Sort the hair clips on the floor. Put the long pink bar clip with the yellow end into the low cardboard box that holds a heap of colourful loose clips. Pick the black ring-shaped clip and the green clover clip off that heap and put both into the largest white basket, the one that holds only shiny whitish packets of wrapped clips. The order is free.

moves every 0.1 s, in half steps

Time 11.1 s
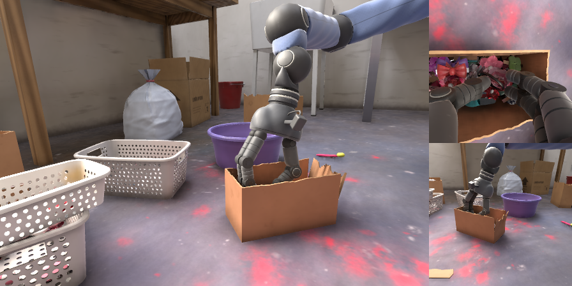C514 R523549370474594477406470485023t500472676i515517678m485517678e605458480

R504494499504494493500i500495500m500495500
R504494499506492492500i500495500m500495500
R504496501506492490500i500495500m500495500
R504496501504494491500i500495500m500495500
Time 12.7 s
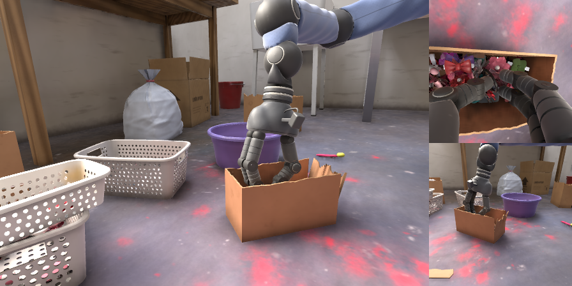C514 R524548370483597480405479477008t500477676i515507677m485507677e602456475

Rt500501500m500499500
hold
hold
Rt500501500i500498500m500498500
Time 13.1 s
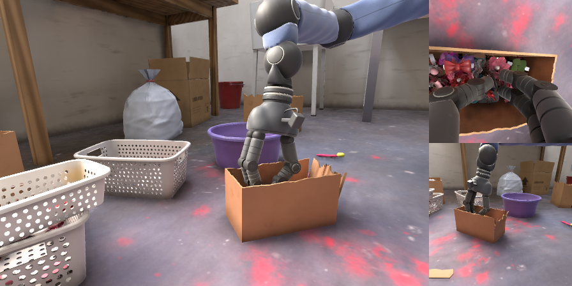C514 R524548370483597480405479477007t500477676i515507677m485507677e602456475

Rt500502500
Ri500498499m500498499
Rt500502499i500498499m500497499
Rt500502499i500498499
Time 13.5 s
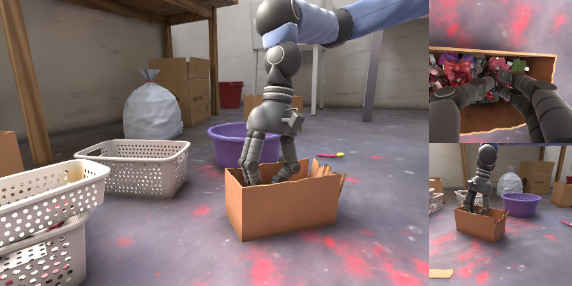C514 R524548370483597480405479477004t500479676i515505677m485505677e602456475

Ri500498500
Rt500502500
Rt500503499i500497499m500497499
hold
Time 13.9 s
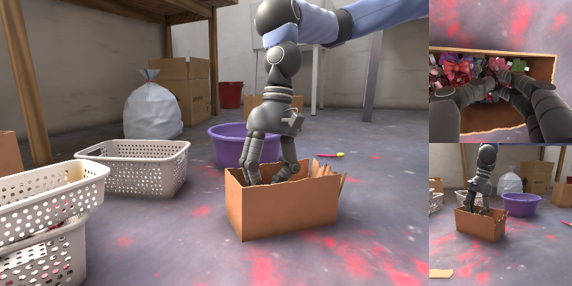C514 R524548370483597480405479477002t500480675i515504677m485504677e602456475

Ri500497499m500497499
Rt500503500i500497499
hold
hold
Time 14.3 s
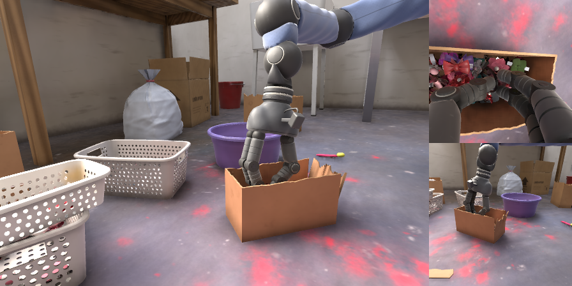C514 R524548370483597480405479477000t500481675i515504677m485503677e602456475

R500496500t500504499i500496498m500497499
R500494500i500495498
R500492500m500496499
R500490500
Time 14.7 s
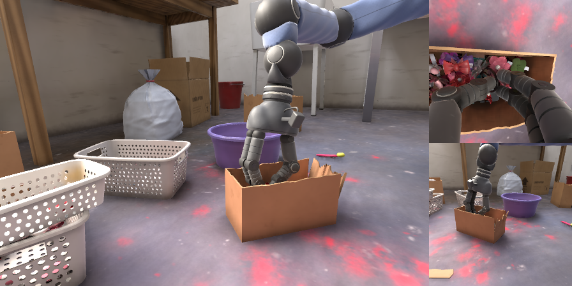C514 R524548371483597480405479477000t500481675i515502677m485503677e602455475

R500490500i500497499
R500488500t500504499
R502486500
R502488500
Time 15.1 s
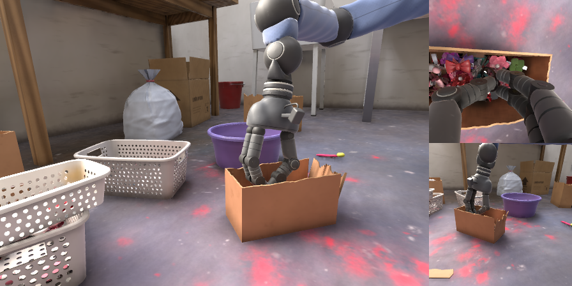C514 R524546371483597480405479477000t500481676i515502677m485503677e601454475

Ri500497499m500496499
hold
hold
hold
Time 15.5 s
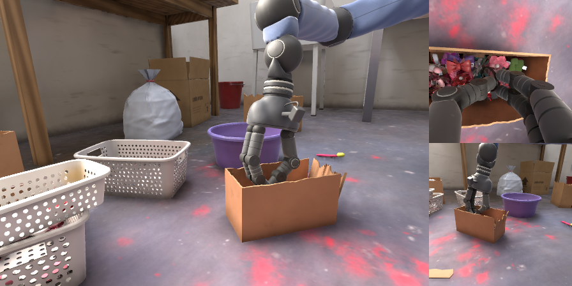C514 R524545371483597480405479477000t500481676i515502677m485502678e601454475

hold
R498488499
R495478497
R495474497e492482494
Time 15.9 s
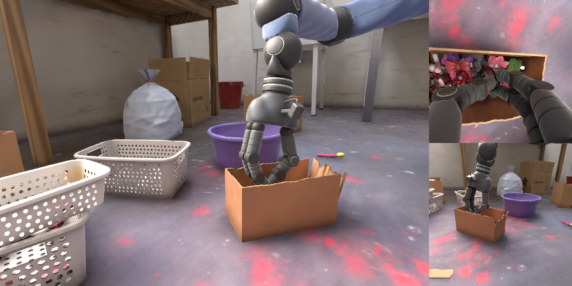C514 R524543370483597480405479477000t500481676i515502677m485502678e601453475

R496476499e491474496
R494474499e491472496
R494472499e490474494
R495464497e493476498
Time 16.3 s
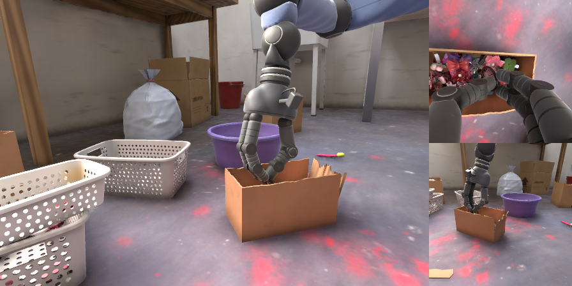C514 R523538370483597480405479477000t500481676i515502677m485502678e599447475

R496458499e491468496
R494452499e489452497
R495450497e491458496
R498468499
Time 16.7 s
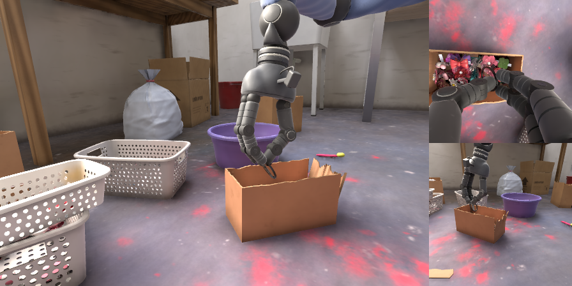C514 R521529370483597480405479477000t500481676i515502677m485502678e597438475

R498488500t500505498m500495497
hold
hold
R500472500
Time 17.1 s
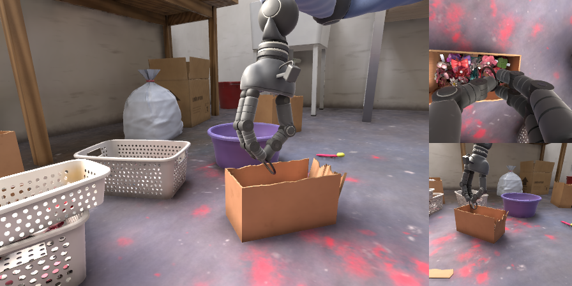C514 R521528370483597480405479477000t500481676i515502677m485501677e597437475

R497448503502498500500m500497499e493460498
R479440515503496503500e492440500
R462446530506494507500e497450505
R445468544509492510500
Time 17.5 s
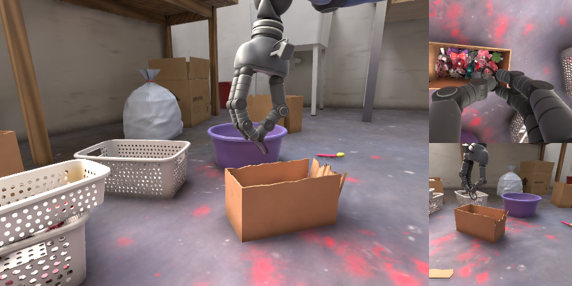C514 R517517373481597482406477473000t500481676i515502677m485502677e596426476

R433486553511490512500
R429496556512488514500m500495498
R428496559512488516500t500506498i500496498
R428496559512488516500t500507498i500495498m500494497
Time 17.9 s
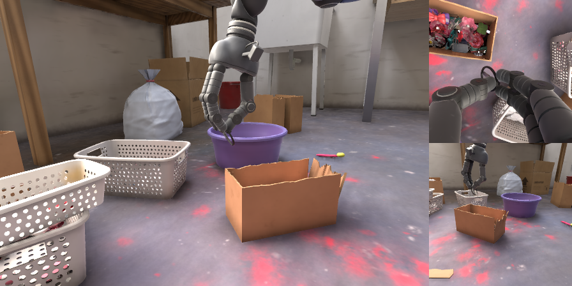C514 R501516386474596488412471463000t500481676i515502677m485502677e596423475

R427498557510488516500t500508497m500494497e500494502
R428498559510488516500e500500502
R428496559512488516500e502510501
R428500559512488516500e499508496
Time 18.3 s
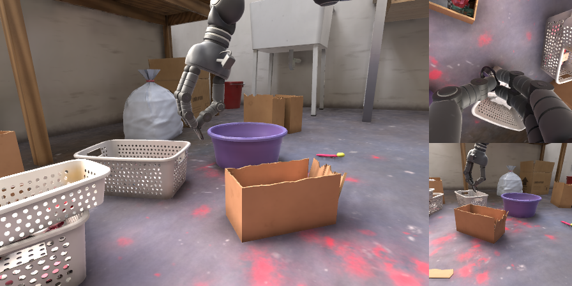C514 R484515399465593492419466453000t500482676i515502677m485501677e596422475

R428500559512488516500
R426496559512490518500
R428498559512490518500
R429512556510488516500
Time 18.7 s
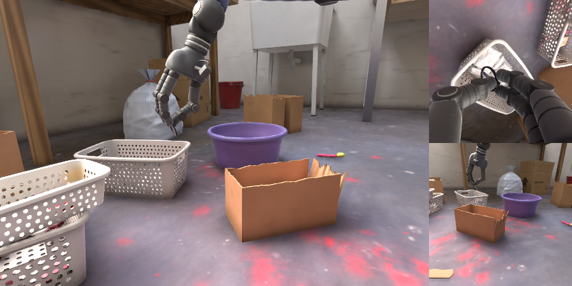C514 R468516412456590497427462443000t500482676i515502677m485501677e595422474

R432526549510490516500
R445554538507492513500
R464576521504496507500e496548468
R478580510503498505500e495548464
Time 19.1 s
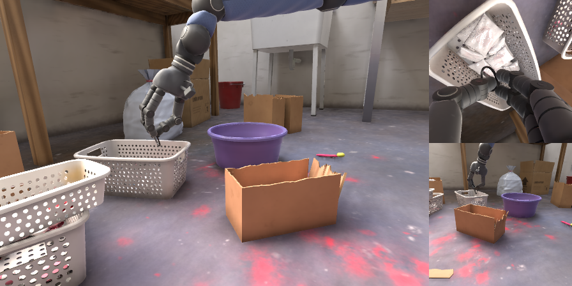C514 R455527421450587498434460437000t500482676i515502677m485501677e594429469

R490572500
R496554499
R500542498
R501532498t500506498m500495498
